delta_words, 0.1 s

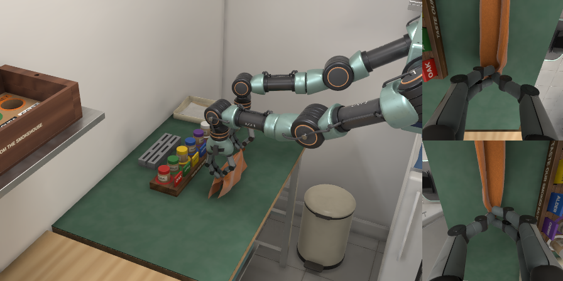R 125 997 1532, 1 100 -9, -92 4 40, 0, tips 0 -5 142, 12 7 145, -12 5 144. L 50 997 1357, 5 100 2, 92 -4 -39, 0, tips 0 7 142, 12 -4 145, -12 -6 144. Base. Camera 1106, 1 54 84, 100 -2 0

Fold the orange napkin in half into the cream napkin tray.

R right 7 down 13 near 3 cw 1t500516491i500486494m500488494 L right 4 down 13 near 2 cw 1t500485492i500514493m500512494
